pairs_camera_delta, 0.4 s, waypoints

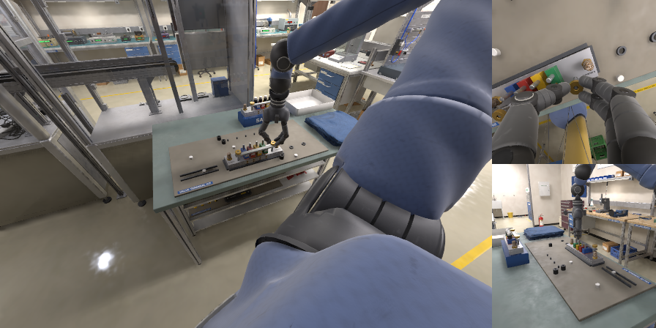R 128 -112 803, 0 72 70, 100 5 -5, 14, tips 0 -18 175, 15 18 177, -15 19 177. Base. Head -48 44. Camera 585, 0 -72 -70

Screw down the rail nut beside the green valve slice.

position x=+2 y=-2 z=+2 rotation rx=+0.5 ry=+32.4 rz=+31.4 grip=-14 thumb thumb_x=+0 thumb_y=+8 thumb_z=-3 index index_x=+0 index_y=-7 index_z=-2 middle middle_x=+0 middle_y=-9 middle_z=-3 | base forward=+0 left=+0 turn_left=+0.0 | head pan=+0.1 tilt=+0.0
